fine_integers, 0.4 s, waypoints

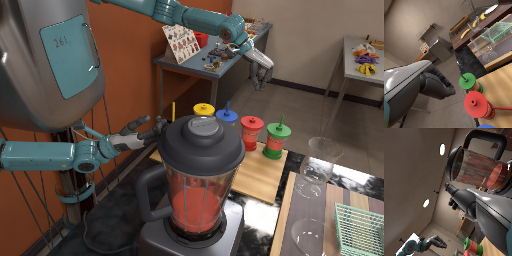R 382 -105 298, 46 73 51, 82 -57 8, 0, tips 65 95 80, 23 80 105, 5 84 111. L 668 204 267, 11 -1 -99, -99 1 -11, 0, tips 15 -40 125, 17 -51 126, 6 -44 69. Base. Camera 562 -671 651, -12 82 -56, 98 17 5
38223,-10545,29793,-10754,-6631,-19887,0,6451,9548,7967,2334,8042,10524,497,8416,11084,66805,20386,26704,-21552,21866,-1266,0,1527,-3981,12468,1662,-5124,12556,632,-4389,6855,0,0,0

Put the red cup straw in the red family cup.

38219,-10503,29793,-10754,-6636,-19887,0,6392,9567,7959,2336,8036,10530,494,8476,11069,66788,20481,26686,-21555,21866,-1278,1159,1518,-2788,12396,1506,-6688,12593,631,-4387,7296,9,2,0
